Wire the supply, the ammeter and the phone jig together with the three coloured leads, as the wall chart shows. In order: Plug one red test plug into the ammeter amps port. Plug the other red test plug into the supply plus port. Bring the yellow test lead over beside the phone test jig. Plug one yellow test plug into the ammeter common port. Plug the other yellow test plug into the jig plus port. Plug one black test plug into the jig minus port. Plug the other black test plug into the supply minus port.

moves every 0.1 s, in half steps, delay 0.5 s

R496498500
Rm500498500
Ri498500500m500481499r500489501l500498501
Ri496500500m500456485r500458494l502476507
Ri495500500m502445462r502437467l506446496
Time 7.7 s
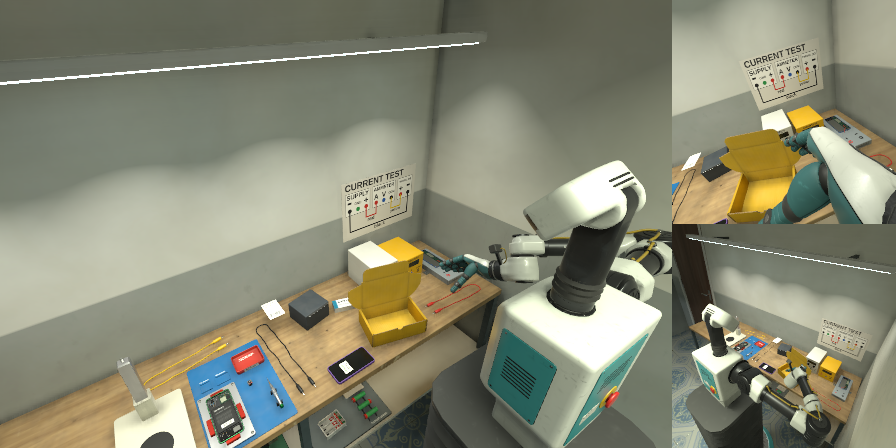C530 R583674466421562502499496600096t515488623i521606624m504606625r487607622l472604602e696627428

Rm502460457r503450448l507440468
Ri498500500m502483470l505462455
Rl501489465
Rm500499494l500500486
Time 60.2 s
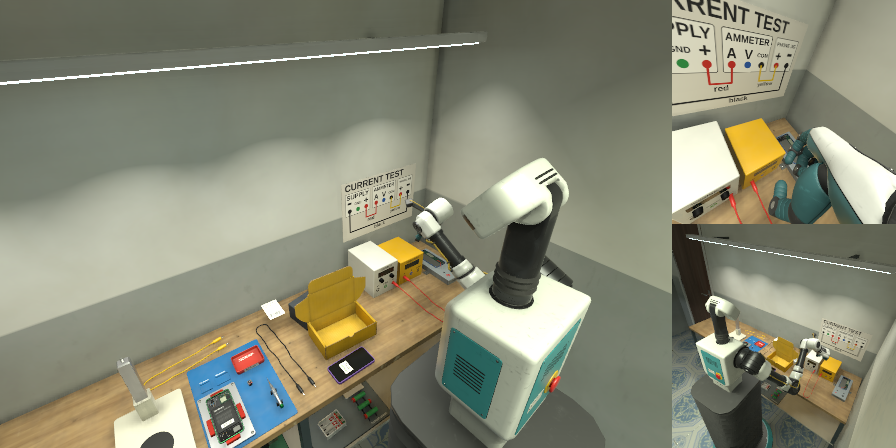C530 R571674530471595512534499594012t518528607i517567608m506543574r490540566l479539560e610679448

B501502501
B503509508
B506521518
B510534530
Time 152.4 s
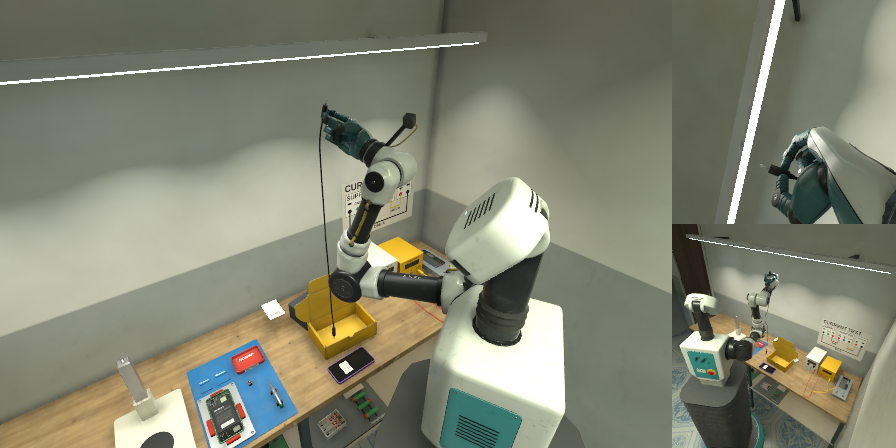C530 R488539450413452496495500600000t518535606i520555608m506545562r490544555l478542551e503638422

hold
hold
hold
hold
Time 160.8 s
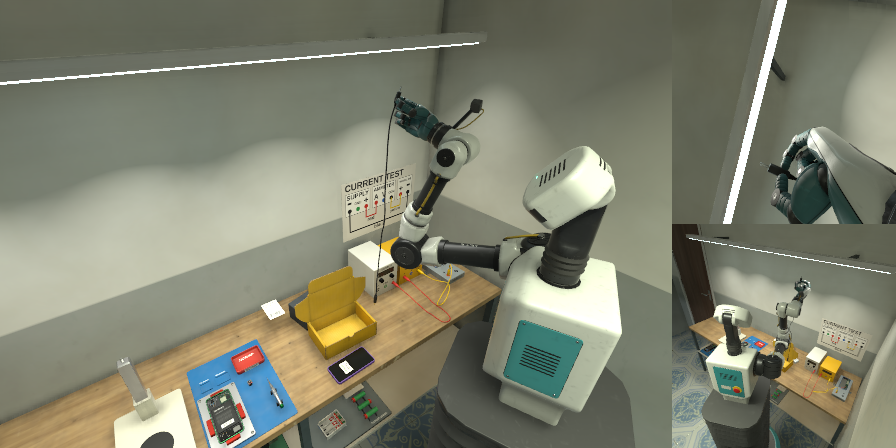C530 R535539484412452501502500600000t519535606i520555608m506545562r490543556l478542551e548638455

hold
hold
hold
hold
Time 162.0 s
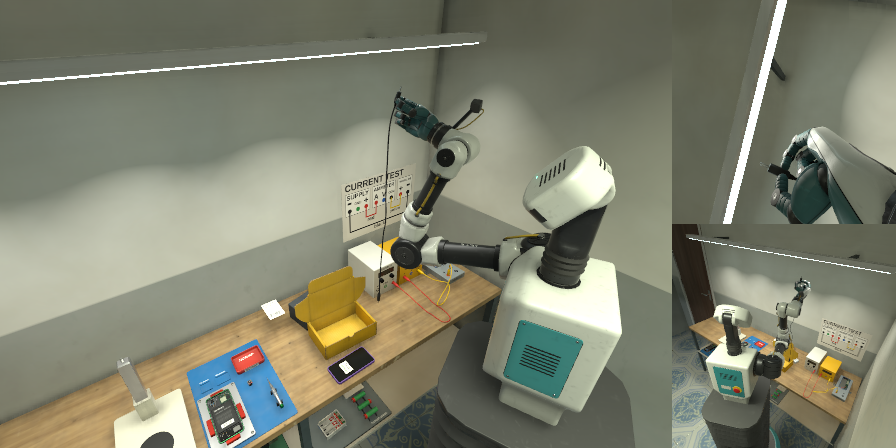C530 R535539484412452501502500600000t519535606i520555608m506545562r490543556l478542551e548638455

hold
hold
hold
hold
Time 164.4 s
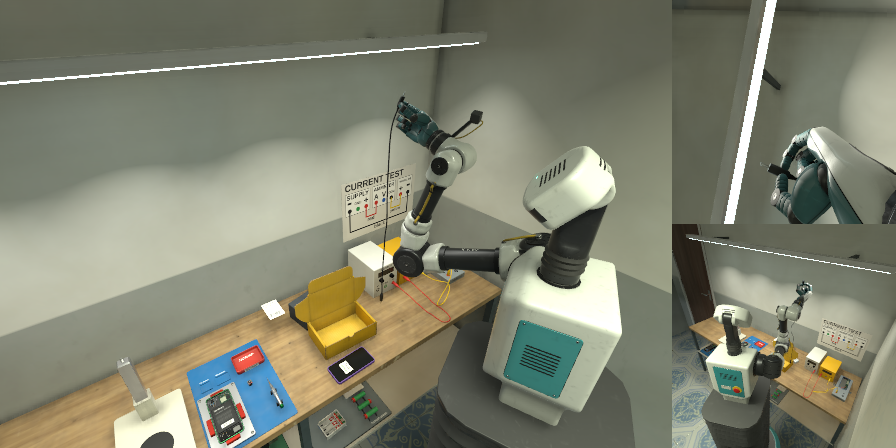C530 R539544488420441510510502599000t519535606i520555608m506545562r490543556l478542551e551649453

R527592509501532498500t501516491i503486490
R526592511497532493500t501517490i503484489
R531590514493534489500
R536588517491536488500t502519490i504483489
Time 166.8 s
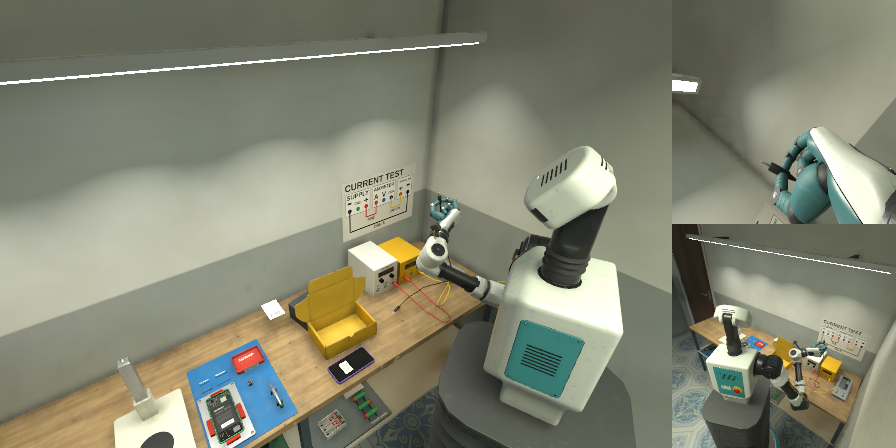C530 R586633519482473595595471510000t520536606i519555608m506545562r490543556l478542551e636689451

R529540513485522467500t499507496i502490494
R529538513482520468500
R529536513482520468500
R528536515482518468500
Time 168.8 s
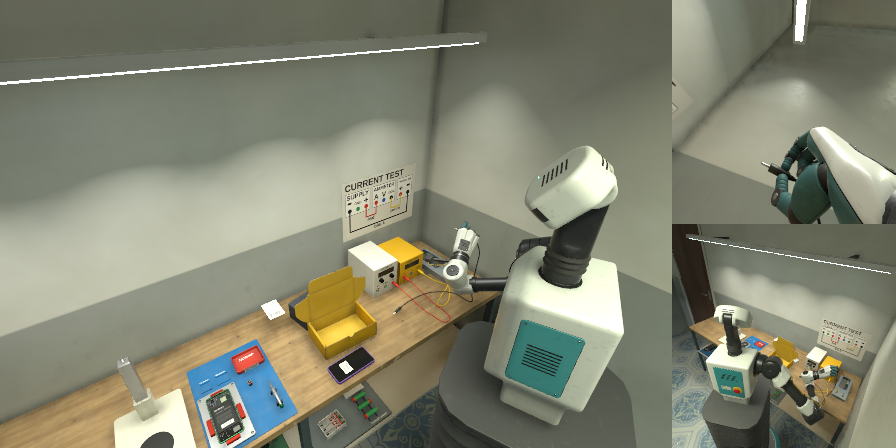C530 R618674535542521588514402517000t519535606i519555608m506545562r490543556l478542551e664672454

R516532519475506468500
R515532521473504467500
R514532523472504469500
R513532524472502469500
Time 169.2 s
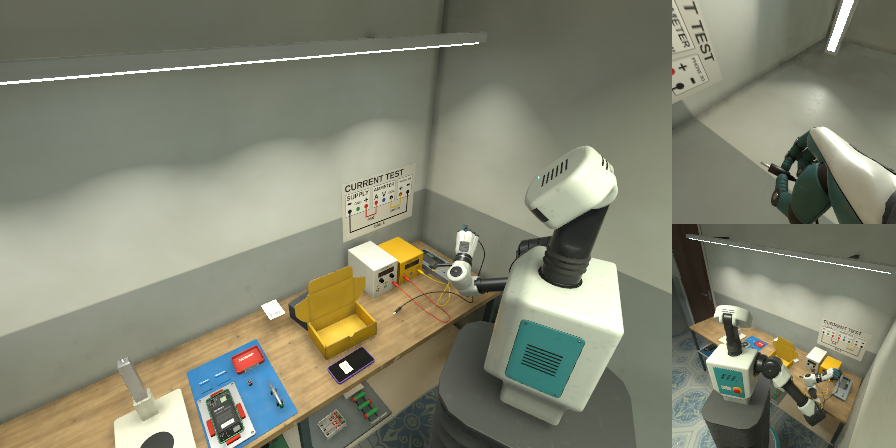C530 R623682538553525581494406533000t519535606i519555608m506545562r490543556l478542551e666670454

R512534523470502468500
R509534524469500470500t499509495i502490493
R506534525470498472500
R505534526470496472500
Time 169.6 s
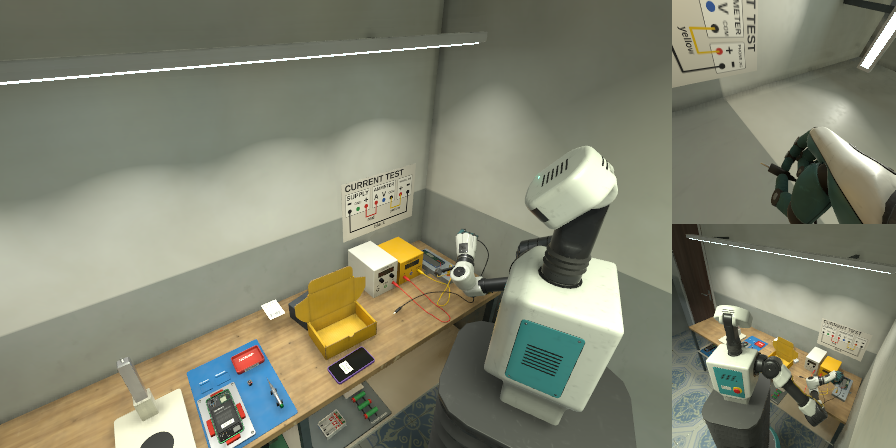C530 R627688543561526575476416549000t519535606i519555608m506545562r490543556l478542551e667668455

R503534525470494472500t499511494i501488492
R501534526470492472500t500513493i501487491
R498536527469490474500t501515492i502485490
R495534527469488474500t501517490i502484488
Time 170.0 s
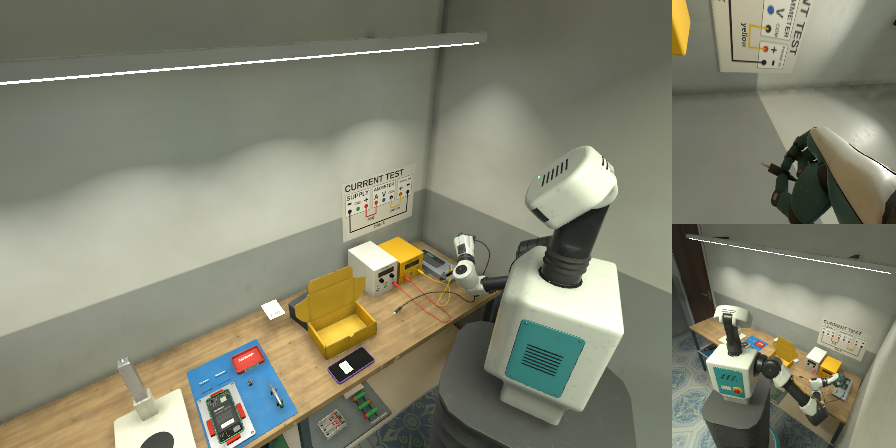C530 R630696548567527569460435565000t518535606i520555608m506545562r490543556l478542551e667667456

R492534528468486476500t502519489i503482487
R491532527470484477500
R488528523474484482500
R489522519479486485500t502518489
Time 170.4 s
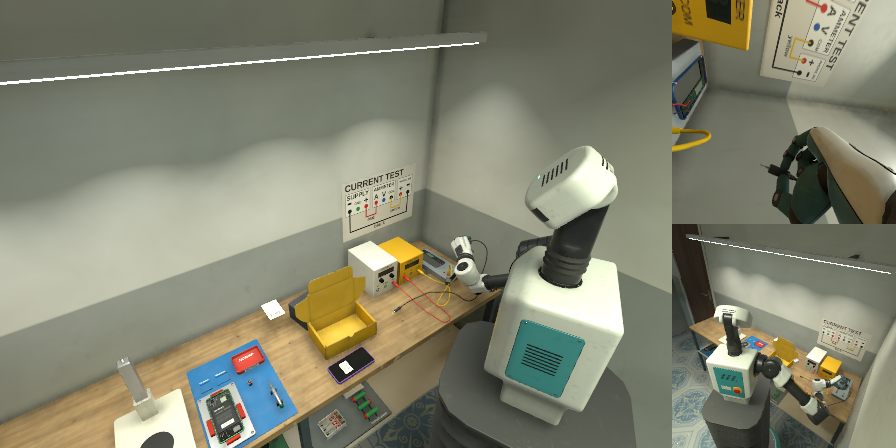C530 R631704553569528566447458574000t518535606i520555608m506545562r490543556l478542551e667666457

R490514513485490491500
R491508506490492494500t501514492i503485490
R495502501t500510495i502489493l500501499
R498498499498498499500t500508496i502490494
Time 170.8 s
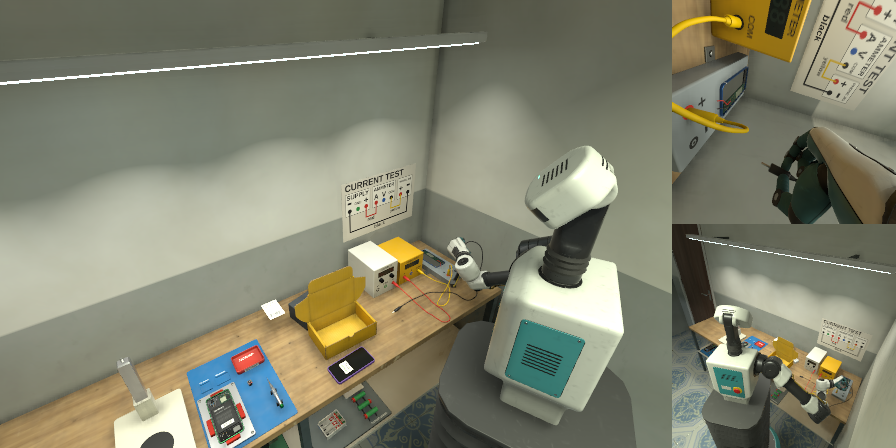C530 R629711559568530567435483574000t518536606i519555608m506545562r490543556l478542551e666665459

hold
Rl501499501
hold
hold
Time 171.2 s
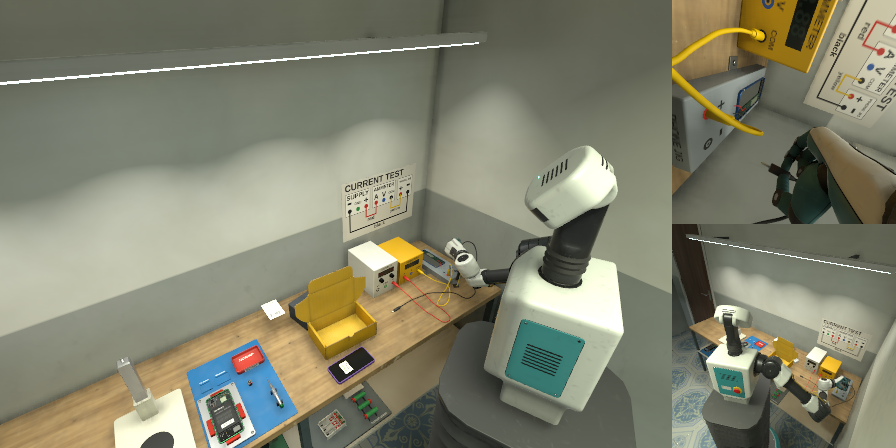C530 R628713561565532568430492571000t517535606i519555608m506545562r490543555l478542550e665665460

hold
R495496501
hold
hold
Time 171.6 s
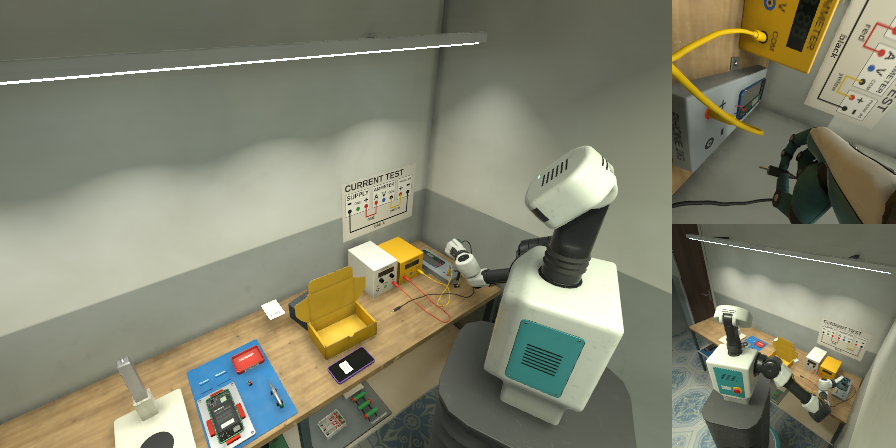C530 R628714561565533568430492571000t517535607i522555608m506545562r490543555l478542551e665665460

R498498499t502509495
hold
hold
hold
hold
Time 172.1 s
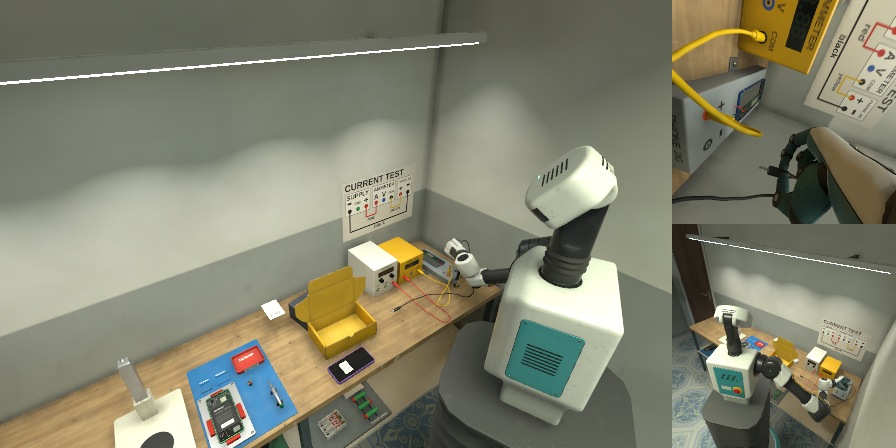C530 R627713561565533568430492571000t517535607i522554608m506545562r490543555l478542551e665665460

R498502499499500497500
R497512501
R496528502500500496500
R495538504500500493500
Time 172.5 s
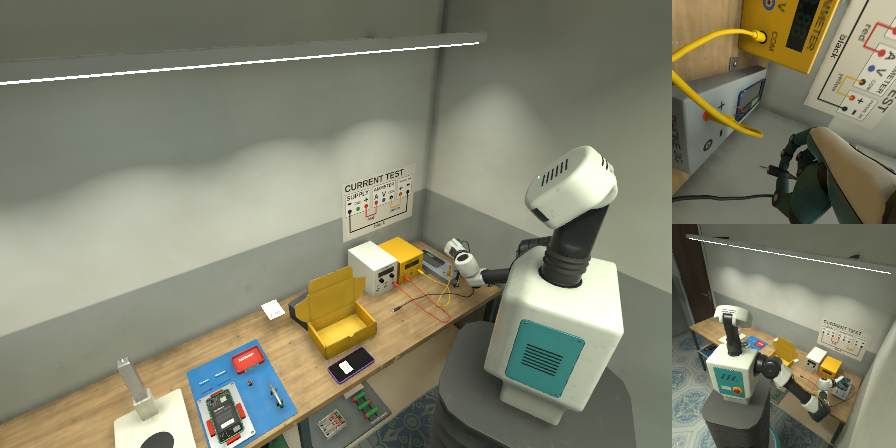C530 R627714561565533568430492571000t518535607i522554608m506545562r490543555l478542551e665665460

R493544503499498490500
R493542503500498493500
R495538501500498493500t503510495
R497534501
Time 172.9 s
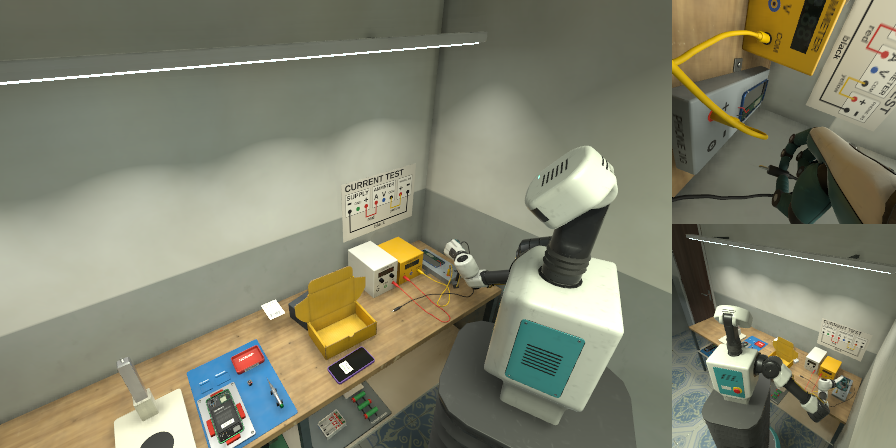C530 R627716561566532568430493571000t518535607i522554608m506545562r490543555l478542551e663669458

R497526501499500495500
R497518501t500510495i499491495
hold
hold
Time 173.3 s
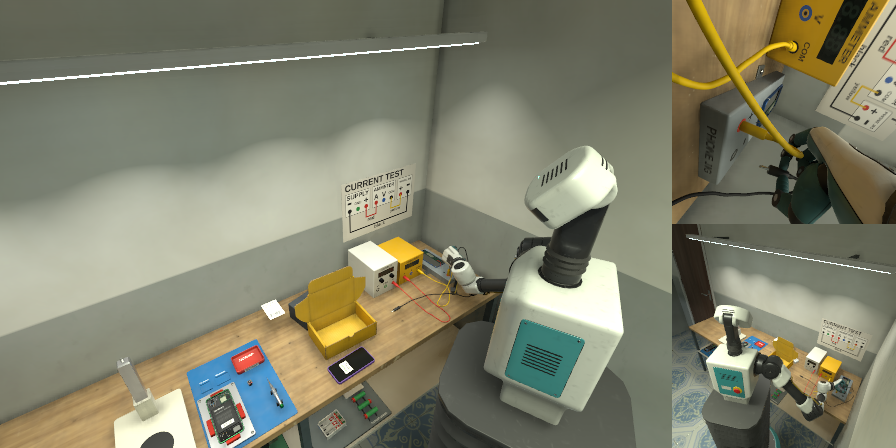C530 R627725562567528569429498570000t518535607i522554608m506545562r490543555l478542551e656677455

R498496499
hold
hold
hold
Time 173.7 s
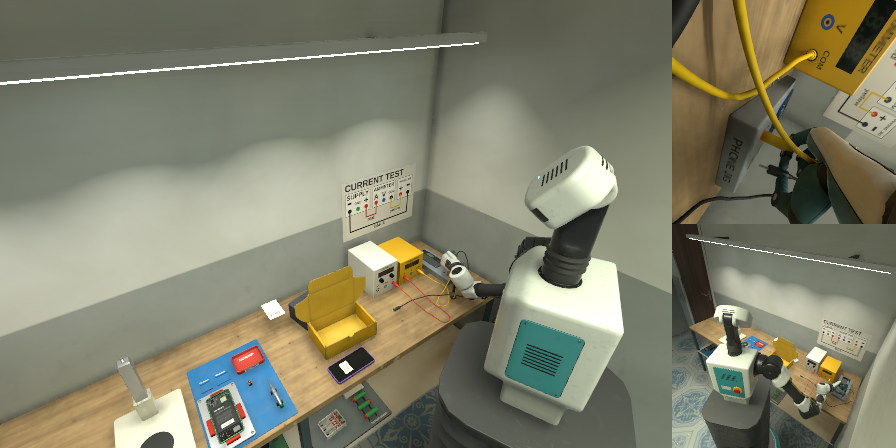C530 R626730563568527568429500570000t518535607i523554608m506545562r490543555l478542551e652680454

R499498502
R499500502
R498502503501500498500
R498504503
R497504505
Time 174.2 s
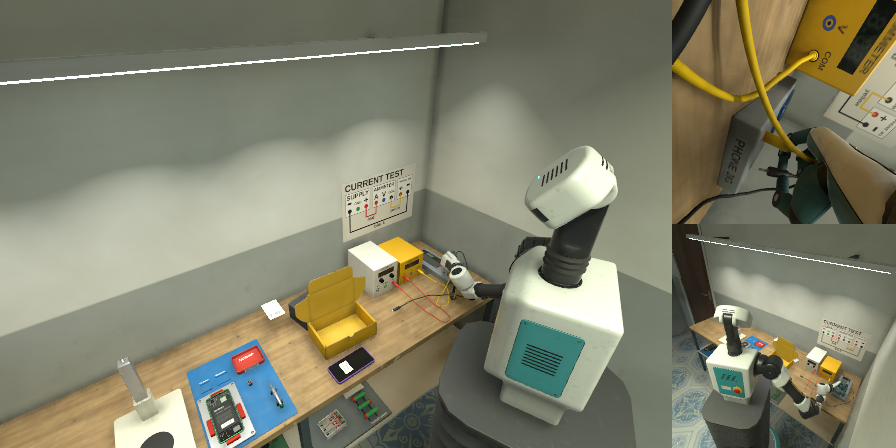C530 R626730563568527568429500570000t517535607i524554608m506545562r490543555l478542551e652680454

R498504503
hold
hold
hold
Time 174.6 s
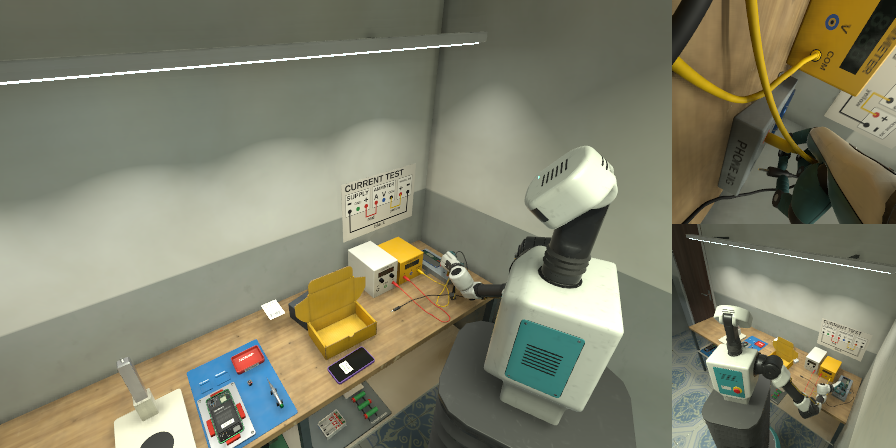C530 R626731564568526569429500570000t517535607i524554608m506545562r490543555l478542551e651681455

R499498497
R499500497
R498504496500500500500
R498504496499500502500
R499502495499502502500
R500498493500504504500
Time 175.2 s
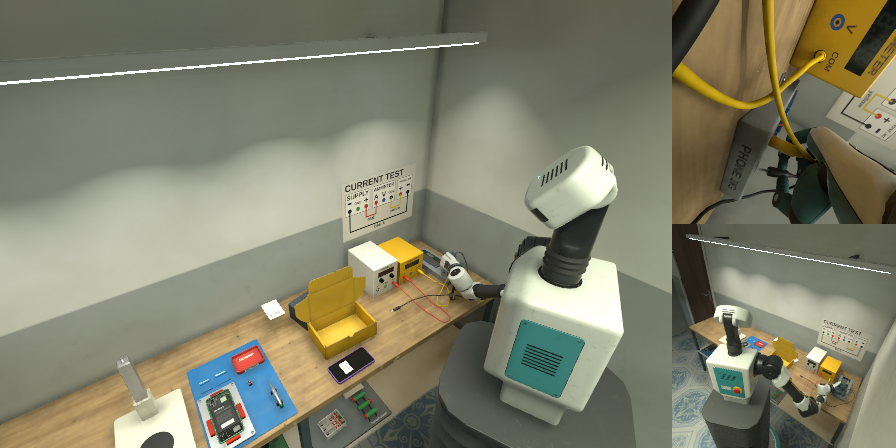C530 R626732564568526569429500570000t517535607i524554608m506545562r490543555l478542551e649681455

R499496490500504504500
R501496491500504504500
R501498491499506502500t503511494i497491494
R501500491498506503500t503513493i497489493
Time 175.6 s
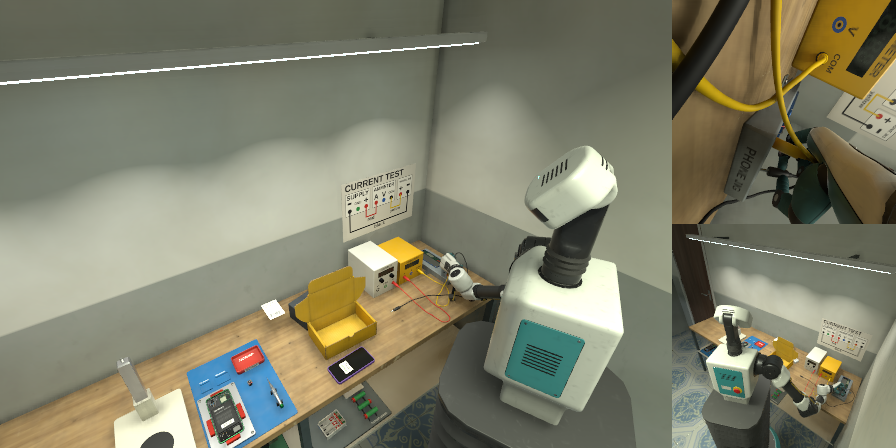C530 R626733564568527568429500571000t517535607i524554608m506545562r490543555l478542551e649682455

R499502490498504503500t503515491i497487491
R500502488500504504500t504517490i498485489
R498502492500504504500t505519489i503482487
R499502495t505520488i504481486
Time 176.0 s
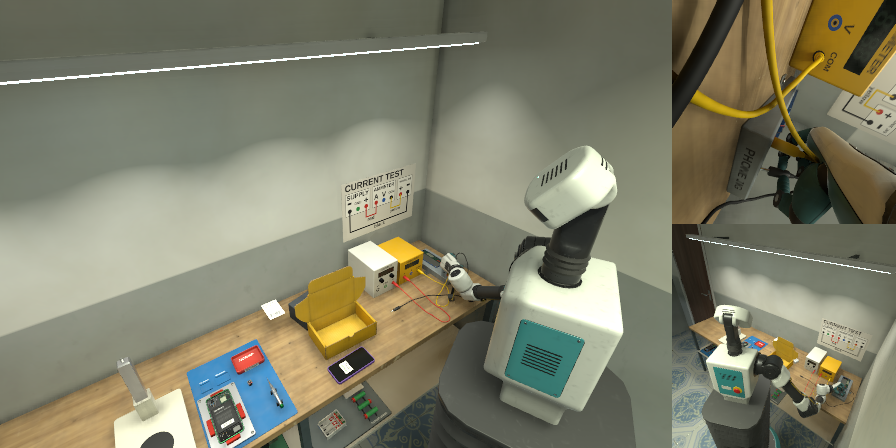C530 R627733562569529566431498573000t516535607i525554609m506545562r490543555l478542551e649682454

R498506496499502502500
R498508496
hold
hold
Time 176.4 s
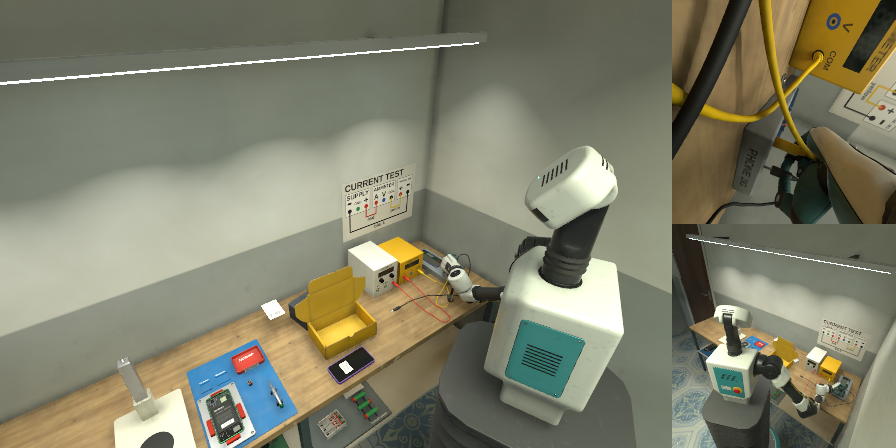C530 R627734561570532564434496575000t515536606i519555609m506545562r490543555l478542551e649682453

R497502498
hold
hold
Ri504481486m500500501
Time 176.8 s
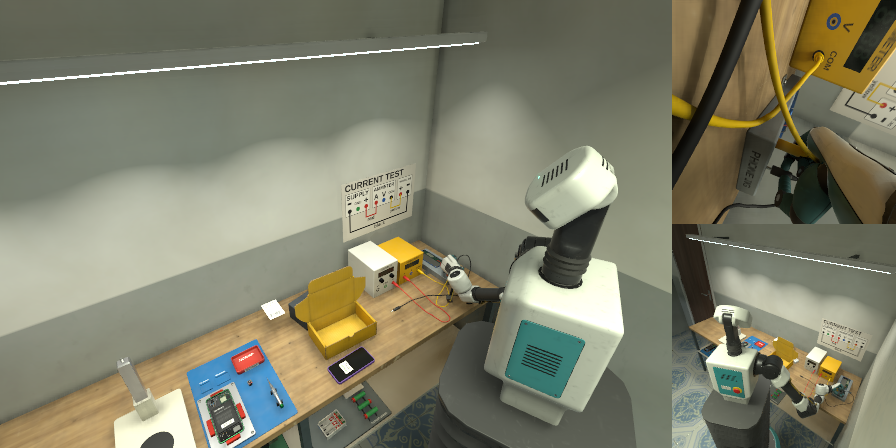C530 R627735560570533563434496575000t515536606i519555609m506545562r490543555l478542551e649683453

Rt504513493i502488491m500499504r500498502l500499501
Rt503502498i500500496m500498507r500498504l500499503
Rt503495500i499508498m500499506r500498509l500499505
Rt503493501i499509499m500500506r500499505l501499505
Rt502493502i498508501m500500506l501499502
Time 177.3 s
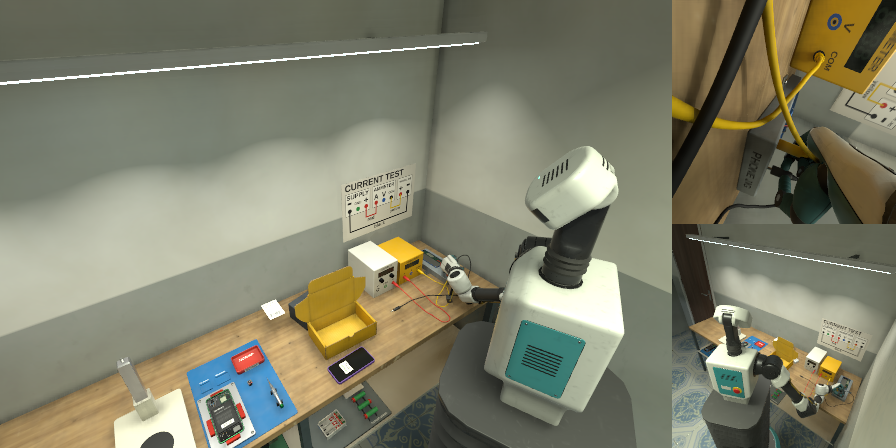C530 R627735560570533563434496575000t515536606i519555609m506545562r490543555l478542551e649683453

Rt500497501i499503501r500500502l500500502
Rl500500502
R498492499t499501499i500499500r500500502
R501482498t500501499r500500502l500500502
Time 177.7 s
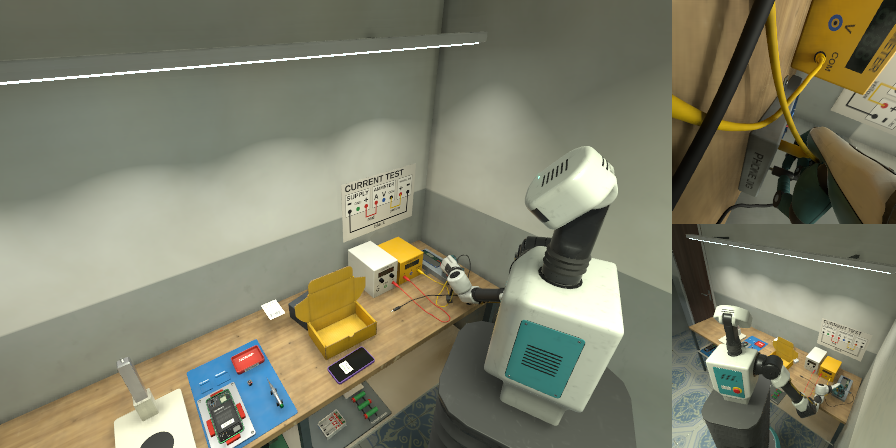C530 R627736560570533563434496575006t517532606i518562607m506544570r490541563l478540556e648683453

R503472499l501500501
R504468500
R504472500l501499501
R501482498
R499492497
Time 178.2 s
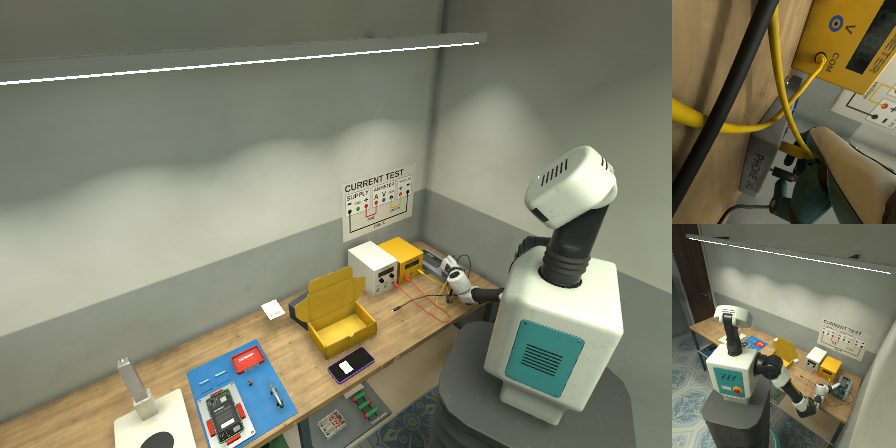C530 R627735560570533563434496575010t517529607i517565608m506543574r490541565l478540558e649683453

hold
hold
hold
Rt500505500i501495500
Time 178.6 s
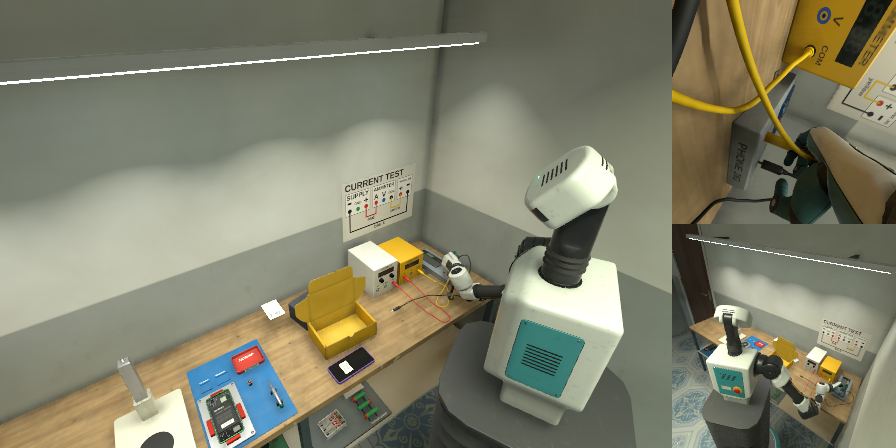C530 R628730561570533563434496575009t518530606i518564608m506543574r490541566l479539560e653680454

hold
Ri501495500
Ri501495500
Ri500495500
Rt500501500i500495500
Rt500502500i500495499
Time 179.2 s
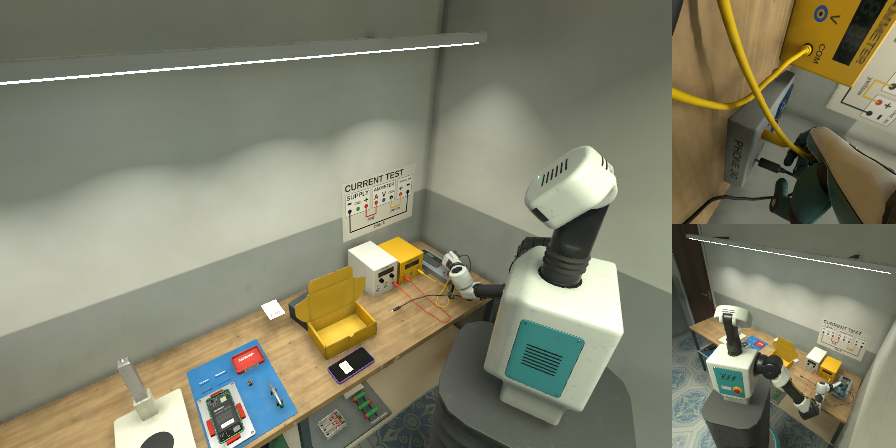C530 R628730560570533563434496575005t518532606i518562608m506543574r490541566l479539560e653680454

Rt500503500i501496499
Rt500499500i500499499
Rt501507496i502492495m500500498r500500498l500501498
Rt502515491i503485490m500500497r500500497l500500497
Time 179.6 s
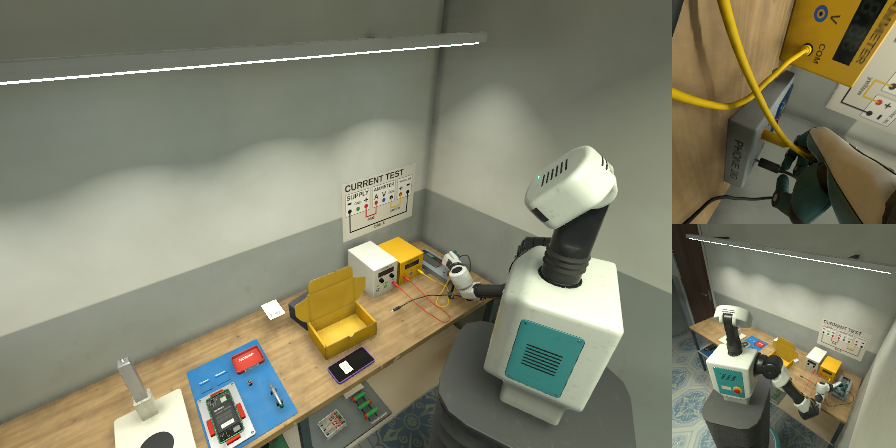C530 R628730560570533563434496575000t518535606i519556608m506543574r490541566l479539560e653680454

Rt502519488i503482487m500500497
R498498499t502518489m500500497r500500497l501500497
R498500499m500500497r500500497
R497504498i503484489m500500497r500500497l501501498
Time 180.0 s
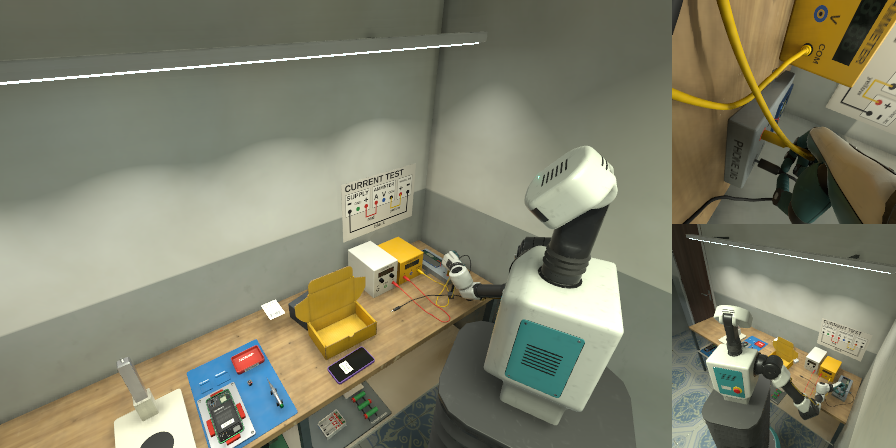C530 R628730560570533563434496575000t518536606i519554608m506543574r490541566l479539560e653680454

R497508498t502517490m500500497r500500497l500500498
R499512497t503518489m500500497l500500498
R499516497i504483488m500500497r500501497l500500498
R499522497m500500497l500501498
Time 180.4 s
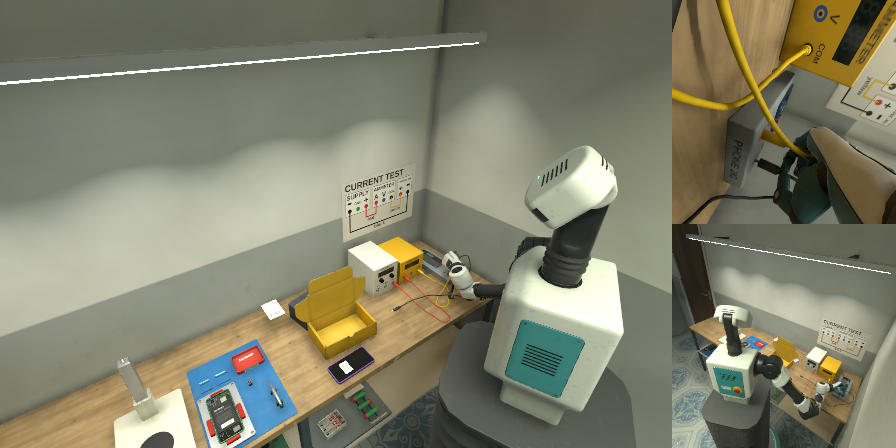C530 R628730561570533563434496575000t518538605i520552607m506543570r490540563l479539556e653680454

R499524497r500501498
R500526496
Rm500501499r499501499l500501499
hold
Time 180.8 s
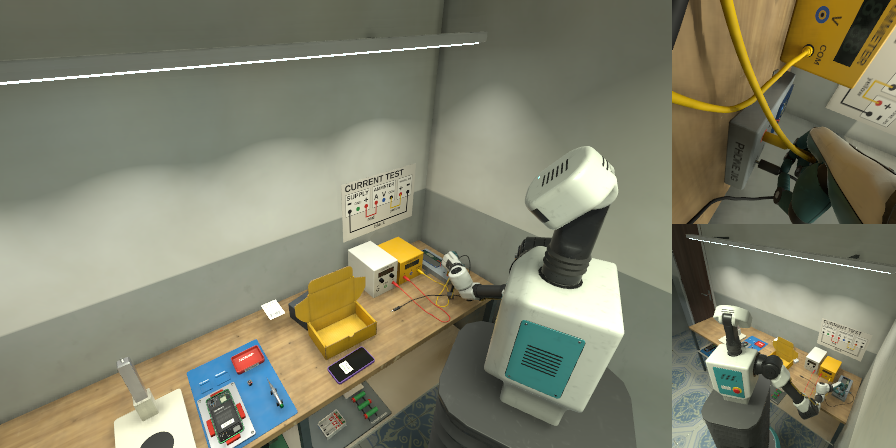C530 R628731561570532563434496575000t517538606i519552607m506543566r490540559l479539553e651681454

hold
R499506497m500501499r500501499l500501500
R498496499t503514492i503488491m500500501r500500501l500500501
R498494499t501503497i500500497m500498504r500498503l501499503
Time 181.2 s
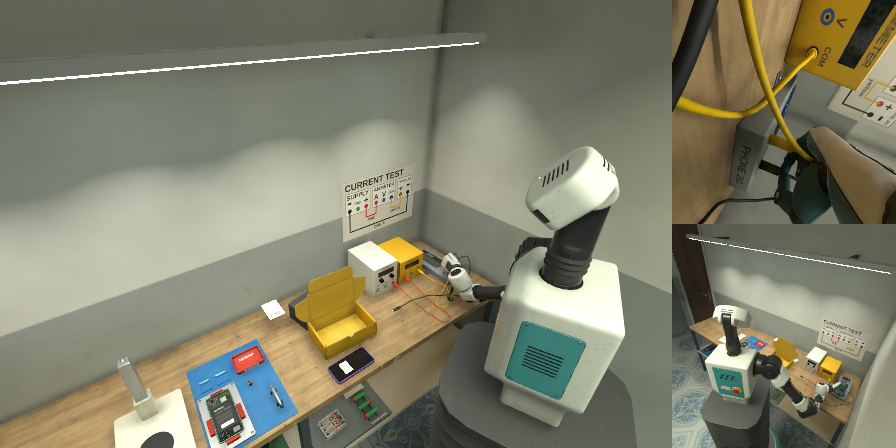C530 R627732561570532563434495575000t517538606i519552607m507544564r490541557l479540552e650682454

R497494498t501493501i499512500m500499509r500499505l501498507
R491488492t500490502i498514501m500499506r500499504l500499504
R483480485t500489503i498513502r500500503
R476470478t500494501i499505501m500500504r500500502l500500502
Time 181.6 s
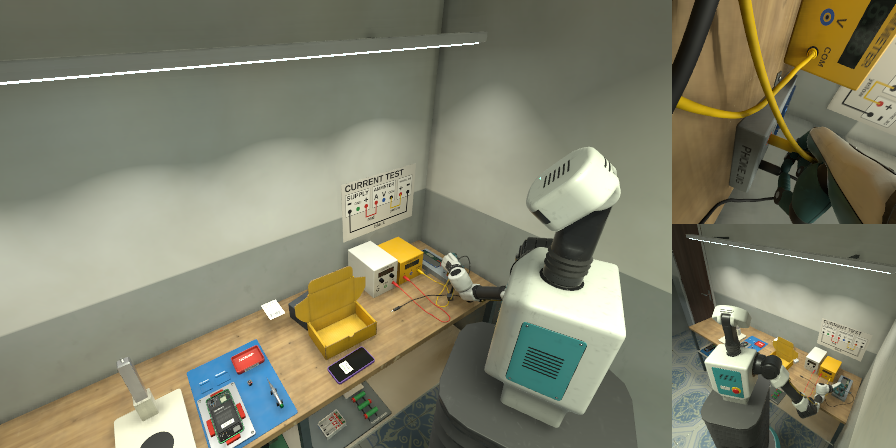C530 R627732561570533563434496575000t517538606i519552607m507545563r490542556l478542551e651681454

R470460472t500499499r500500502
R469448474t500501499i500499500r500500502
R471436478r500500502l501500501
R475422483r500500502
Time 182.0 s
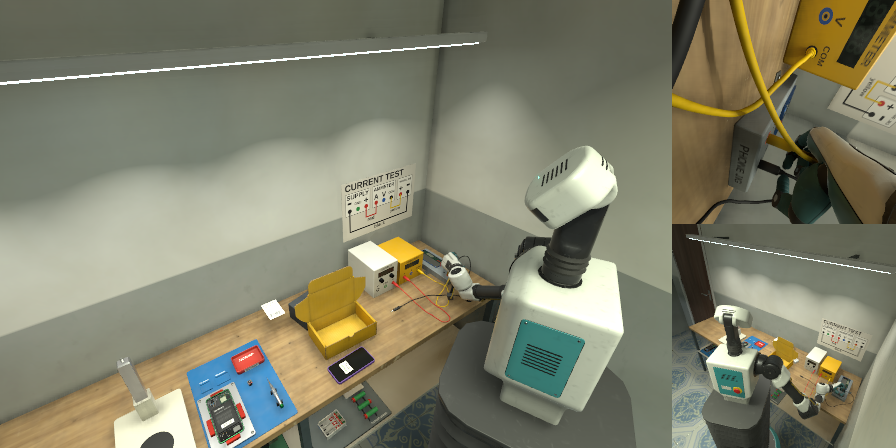C530 R627731560570533563434496575008t517531607i518564607m507543571r490541562l478540557e652681453

R477414484499502502500
R470424480494502510500l500499501
R460442473486502519500
R454462467480504525500
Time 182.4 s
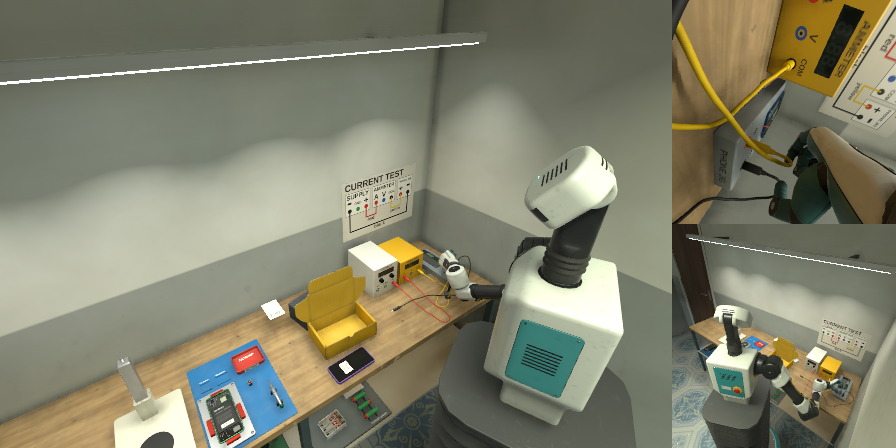C530 R621723555570533563434496575012t517528606i517566608m507543574r490541564l478540558e656679453

R451472465478504529500
R451480465477504530500
R449484464478504533500
R451488465476504532500
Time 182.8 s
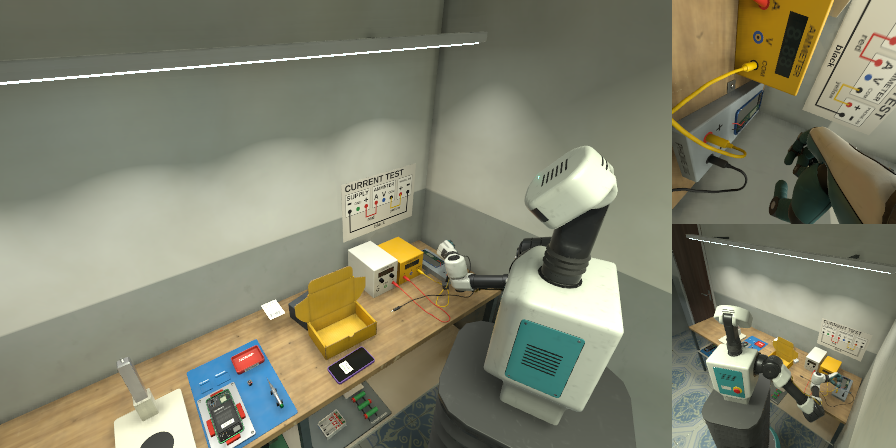C530 R616709552569538562435495576012t517528606i517566608m507543574r490541566l479539559e661670458

R451492465476504532500
R451496465476504532500
R451502465476504532500
R451506465475504534500
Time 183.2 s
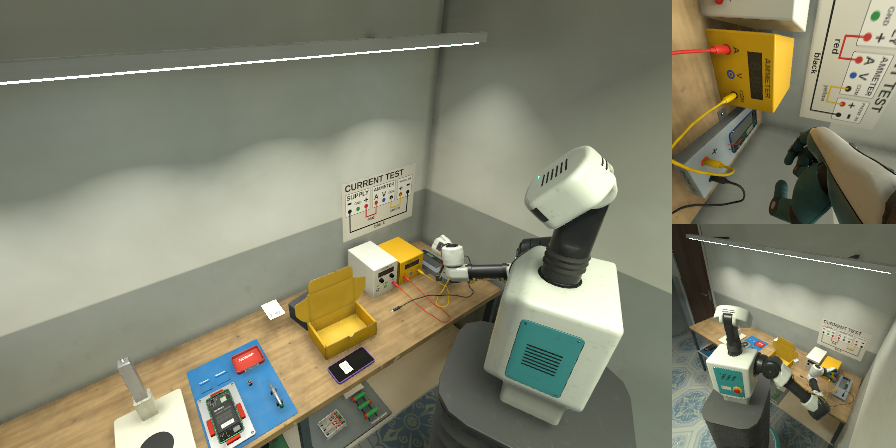C530 R607705545560560553438494578012t517528606i517566608m507543574r490541566l478539560e663664463

R451512465476504535500
R453518466478504533500
R451524465478502533500
R450530467476502532500
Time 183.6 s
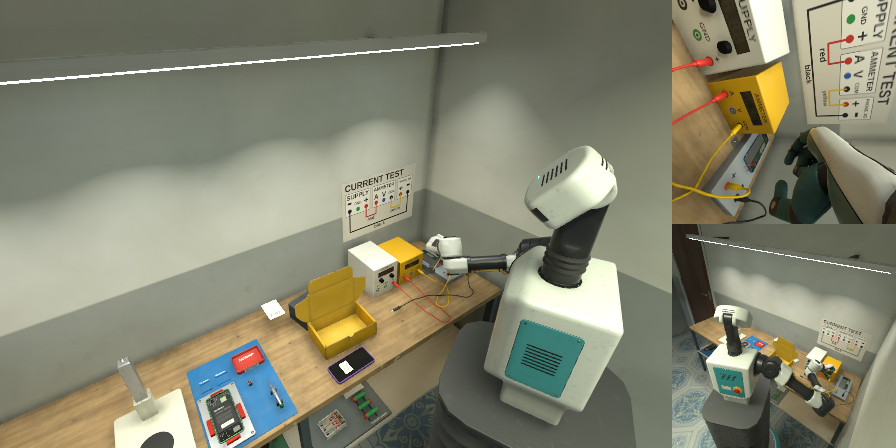C530 R597705538546579540441493581012t517528606i517566608m507543574r490541566l478539560e663658468

R451536468476504532500
R453542466475504534500
R453544466478504533500
R453550466478502533500
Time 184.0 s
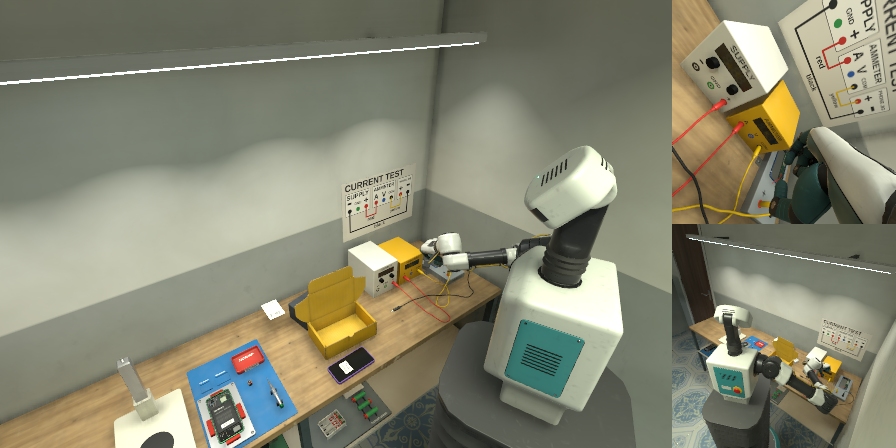C530 R587709530527593525445494583012t517528606i517566608m507543574r490541566l478539560e663657469

R453556466478504533500
R454558465478504533500
R455558466478504533500
R459554471481502528500
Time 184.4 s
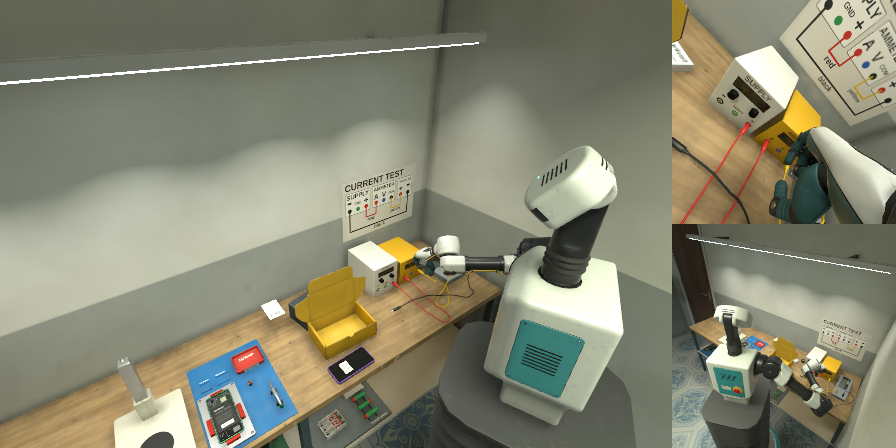C530 R577717523506599509448496585012t517528606i517566608m507543574r490541566l478539560e660667463

R467544478484502523500
R475530483488502516500
R486518489494502510500
R492506493497500505500
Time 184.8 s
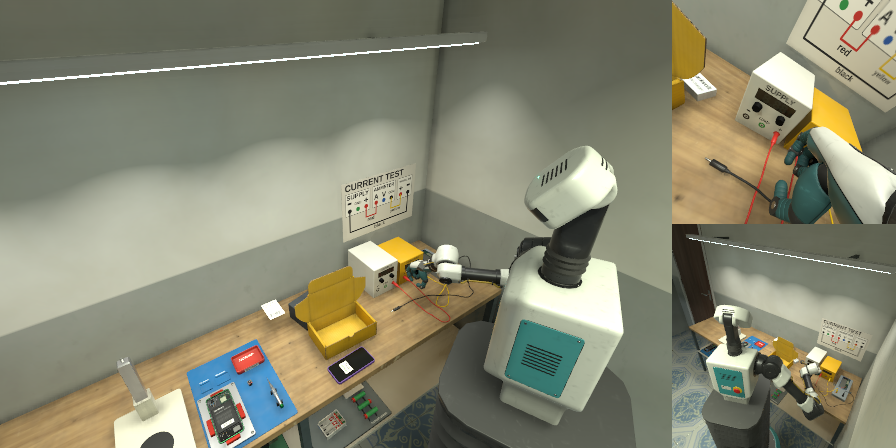C530 R568727517486599495451497587012t517528606i517566608m507543574r490541566l478539560e657676456

hold
hold
hold
hold
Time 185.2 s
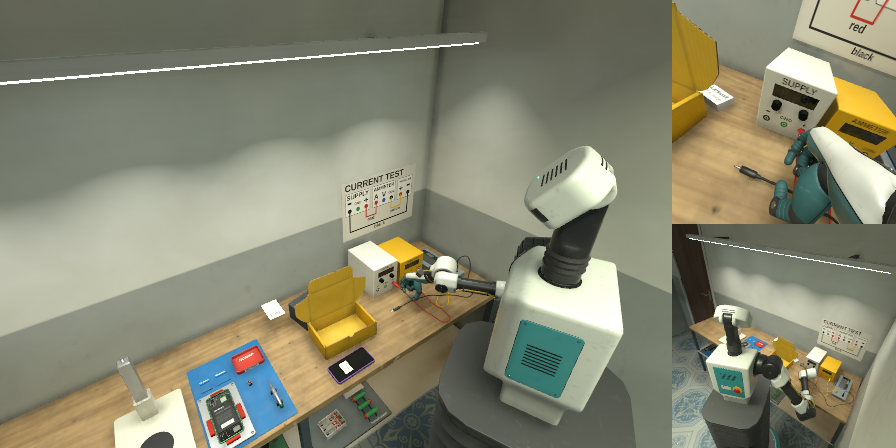C530 R561736512469594483452500588012t517528606i517566608m507543574r490541566l478539560e652684449

R493502496
R487510494
R476522490500498500500
R467532485
R462538482499498502500
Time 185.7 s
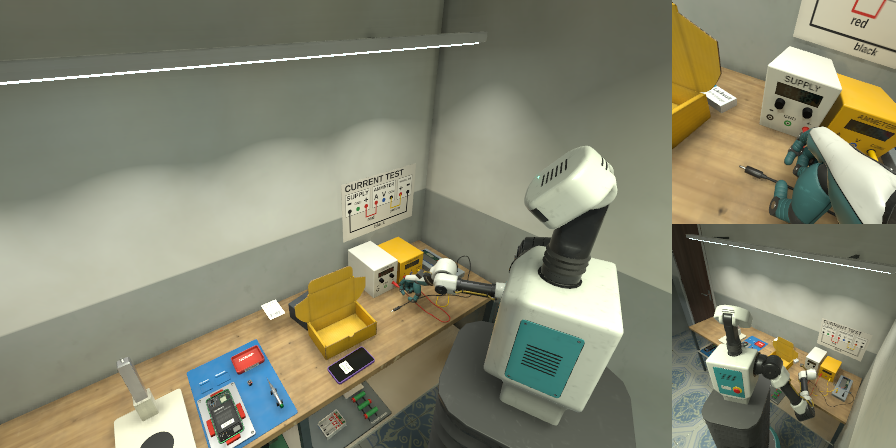C530 R560737511468593482452500588012t517528606i517566608m507543574r490541566l478539560e652684449

R466536482
R478530486
R486522492
R495516497
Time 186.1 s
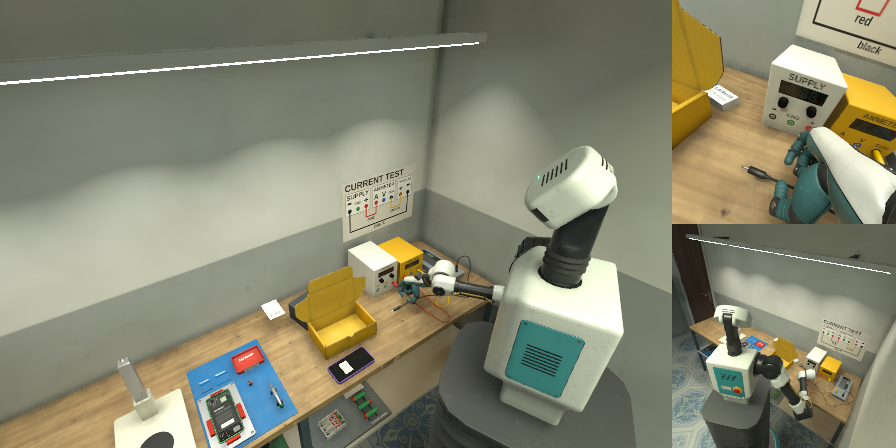C530 R557740510468593482451500587012t517528606i517566608m507543574r490541566l478539560e646689445

R498508499
hold
R499500497
hold
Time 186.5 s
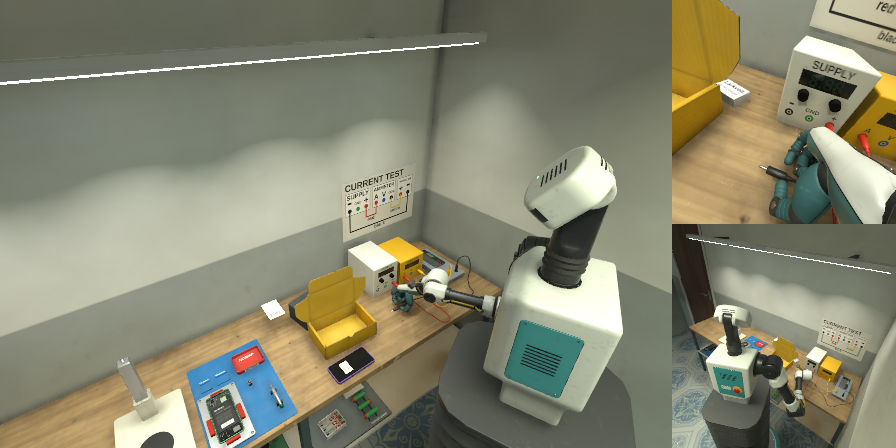C530 R552748507467593481451500587012t517528606i517566608m507543574r490541566l478539560e639693440

hold
Rt500505500i500495500
hold
Ri501495500
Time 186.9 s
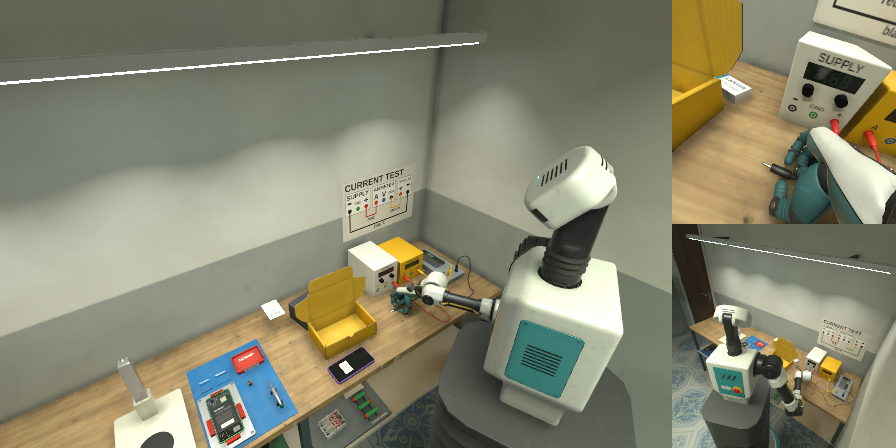C530 R551749507467593481451500587012t517528606i517566608m507543574r490541566l478539560e638694440

Ri501495500
Ri501495500
Rt500502500i500495500
Rt500503500i500495500
